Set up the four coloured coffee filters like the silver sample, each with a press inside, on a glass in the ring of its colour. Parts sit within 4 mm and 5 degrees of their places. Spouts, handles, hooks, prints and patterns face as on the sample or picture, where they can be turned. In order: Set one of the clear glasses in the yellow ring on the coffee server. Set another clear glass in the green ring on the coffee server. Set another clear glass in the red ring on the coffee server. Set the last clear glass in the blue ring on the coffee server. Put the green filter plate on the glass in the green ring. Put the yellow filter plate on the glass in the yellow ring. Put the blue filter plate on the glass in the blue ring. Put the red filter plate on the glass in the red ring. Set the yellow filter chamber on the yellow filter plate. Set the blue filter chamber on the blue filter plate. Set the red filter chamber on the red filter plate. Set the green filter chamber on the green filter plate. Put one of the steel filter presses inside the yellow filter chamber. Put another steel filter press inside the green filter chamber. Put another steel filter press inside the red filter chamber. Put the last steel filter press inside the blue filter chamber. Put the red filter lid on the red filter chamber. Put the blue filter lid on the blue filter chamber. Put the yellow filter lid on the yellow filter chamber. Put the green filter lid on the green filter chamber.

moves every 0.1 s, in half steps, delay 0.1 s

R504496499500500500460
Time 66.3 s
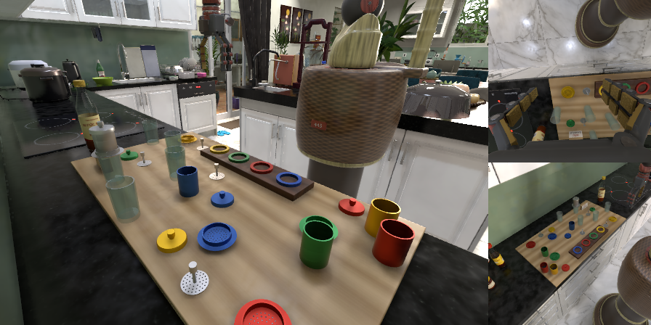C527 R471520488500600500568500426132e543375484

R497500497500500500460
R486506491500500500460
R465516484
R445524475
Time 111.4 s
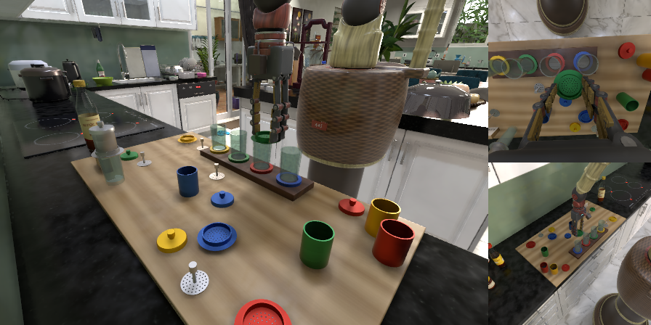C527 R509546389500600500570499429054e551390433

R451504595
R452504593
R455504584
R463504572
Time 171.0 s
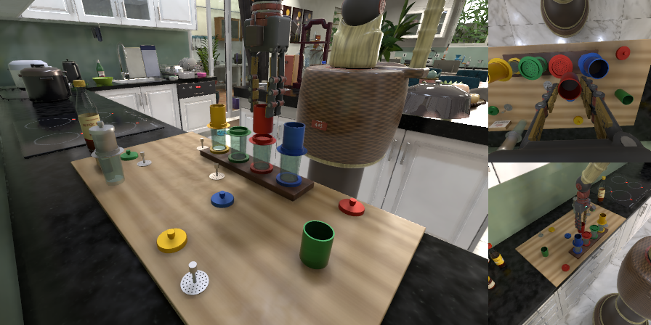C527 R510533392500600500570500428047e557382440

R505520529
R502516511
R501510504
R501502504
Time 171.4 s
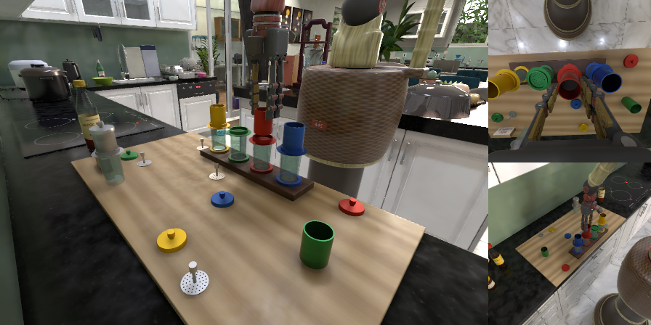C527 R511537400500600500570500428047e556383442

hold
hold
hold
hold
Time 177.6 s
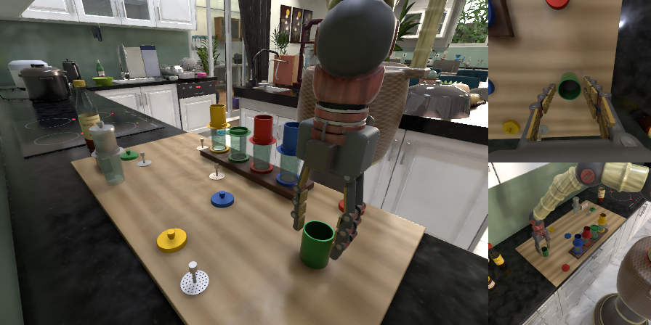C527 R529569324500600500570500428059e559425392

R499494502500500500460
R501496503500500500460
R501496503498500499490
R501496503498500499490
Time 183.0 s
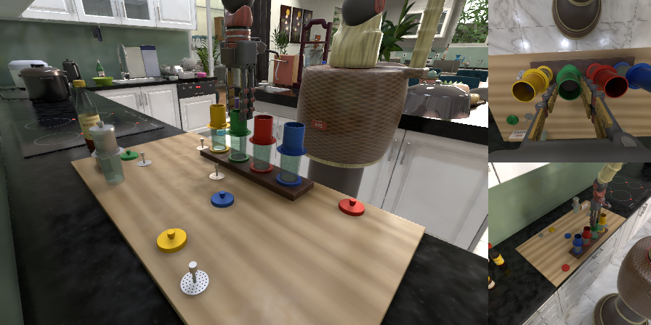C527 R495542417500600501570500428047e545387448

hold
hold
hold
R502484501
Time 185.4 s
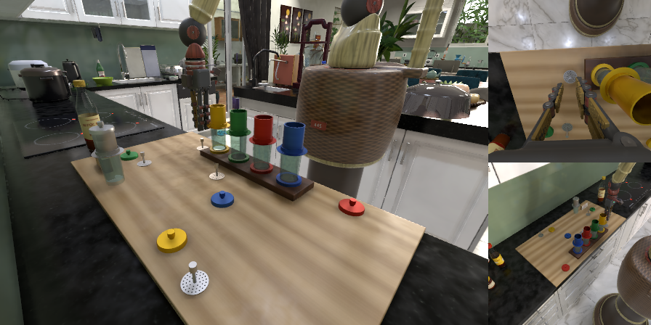C527 R461563450500600500570500428028e518406463

R504518499
hold
hold
hold
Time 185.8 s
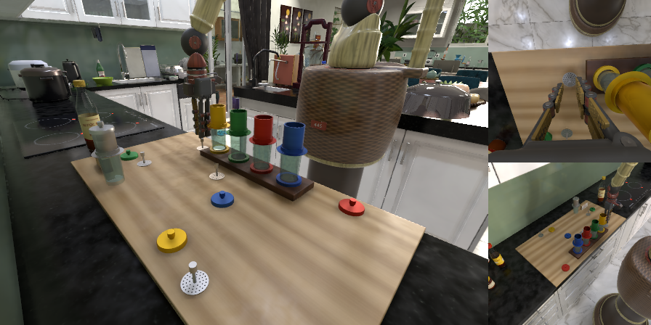C527 R461568450500600500570500428028e516409462

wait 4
R503496499
hold
hold
hold
R504504499
R504512499
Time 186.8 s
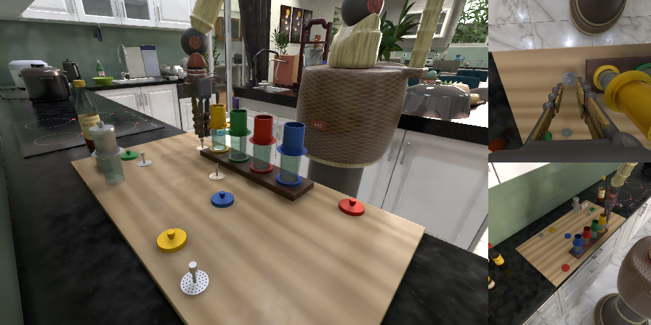C527 R461567450500600500570500428028e516409462

R503514499
R502512501500500500472
R504508501
R504504501
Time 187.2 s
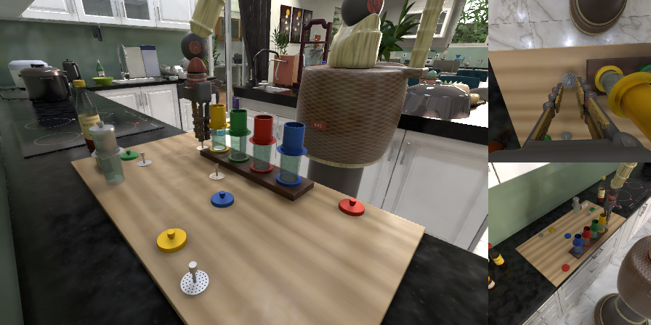C527 R461571450500600500570500428028e515412462

hold
hold
hold
hold
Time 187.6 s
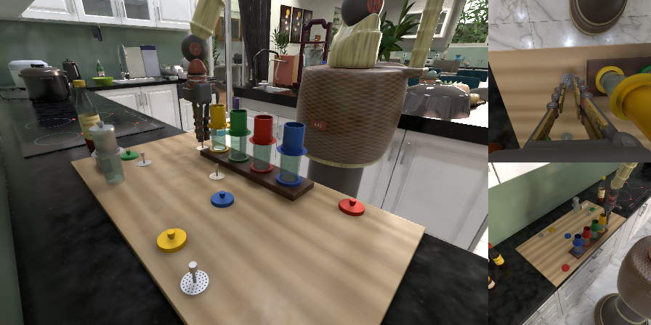C527 R461572450500600500570500428013e514412462

hold
hold
hold
R504480499
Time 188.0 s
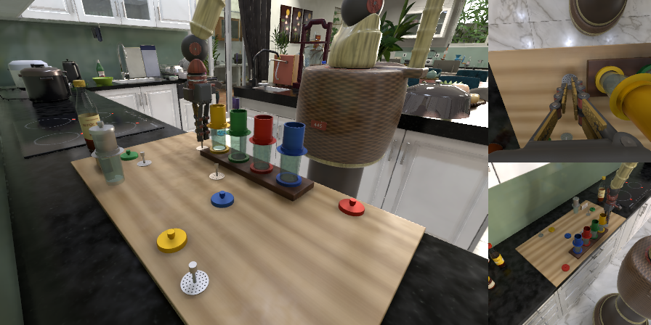C527 R461572450500600500570500428009e514412462

R504460499
R504442499
R504430499
R505412497
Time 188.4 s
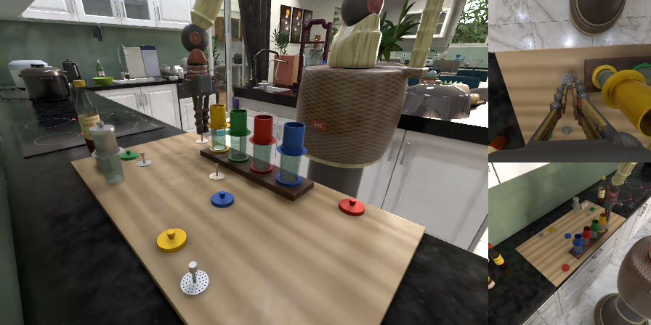C527 R461563450499600500570501428009e518407463

R506400494
R510396491
R514396490
R522400484
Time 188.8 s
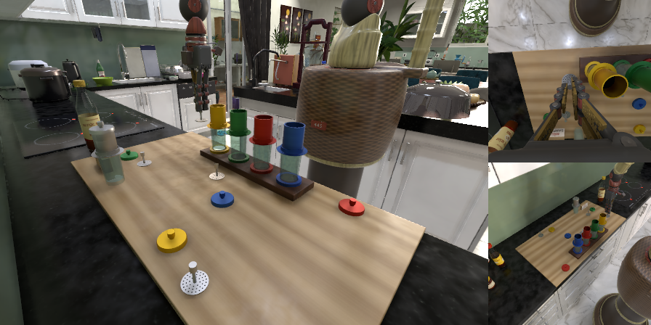C527 R462542448499600500570501428009e528394464

R527406477
R536430470
R543456462
R548484457
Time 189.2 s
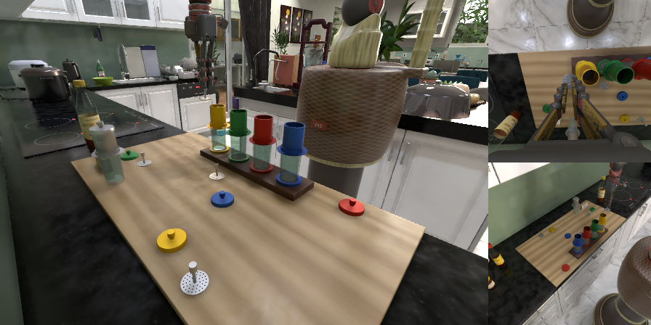C527 R469525443499600500570501428009e540383464

R548502457
R538510469
R525508481
R513508492
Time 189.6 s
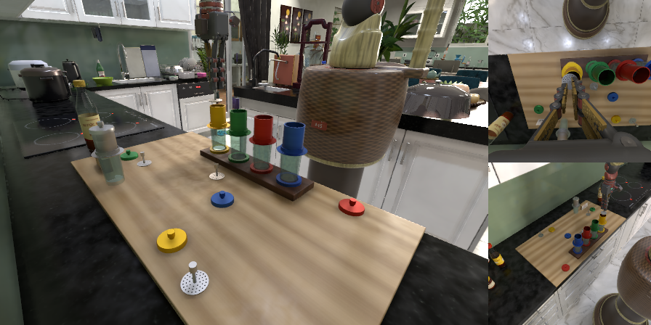C527 R477526435499600501570501428009e545381461

R507506498
R502502501
hold
hold
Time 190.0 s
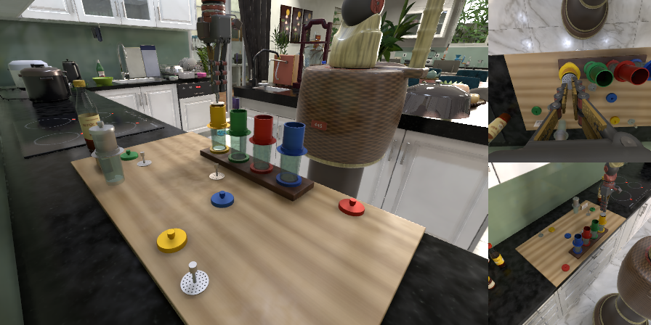C527 R478527434500600500570500428009e545381460

hold
R502500501
R501504503
R501506503
R502506501
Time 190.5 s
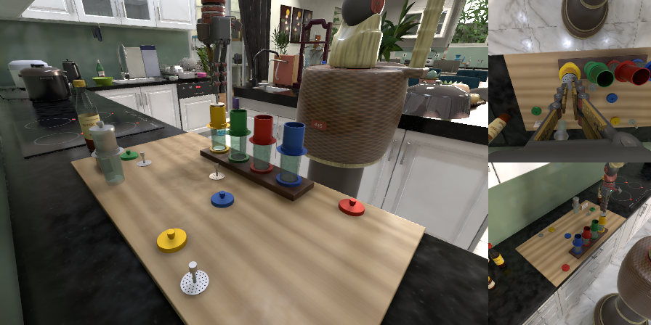C527 R478528434500600500570500428009e544382460

R504504501
R504502501
R504500501
hold
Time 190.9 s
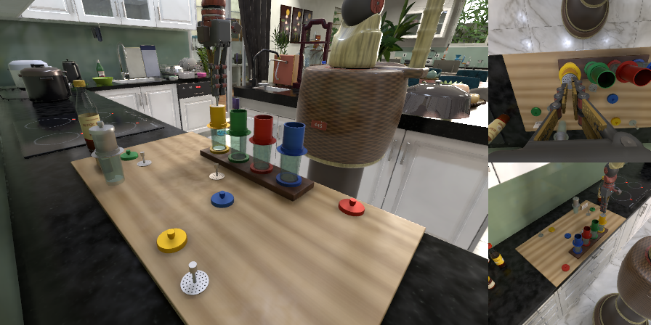C527 R478530434500600500570500428009e544382460

hold
R502506501
R502514501
R502522501
R502522501
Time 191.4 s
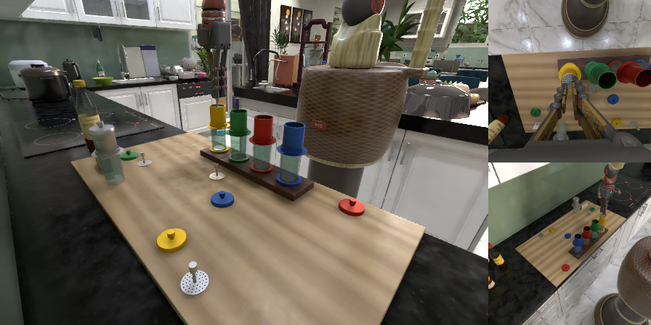C527 R478532434500600500570500428009e542383459

R504518501
R504512501
R504508501
R502504501
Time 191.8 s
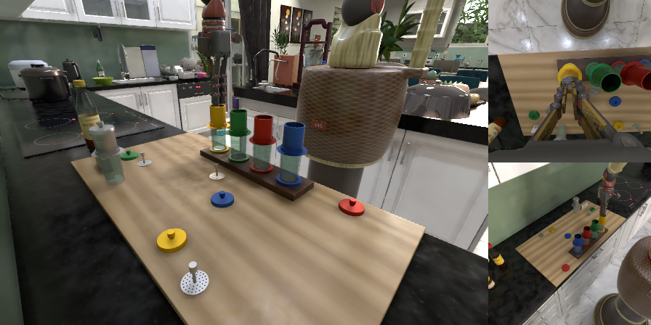C527 R478536434500600500570500428009e540386458

R502500501
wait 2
R502496501500500500510
R502494501
hold
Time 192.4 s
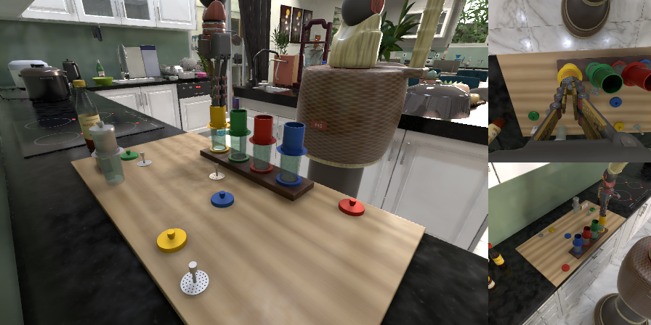C527 R478537434500600500570500428009e540386458

hold
hold
hold
hold
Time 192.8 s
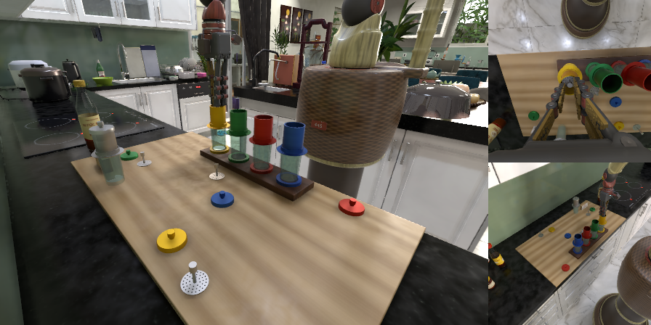C527 R478537434500600500570500428019e540386458

hold
R498486499500500500509
R489478496
R465476490
R440484484
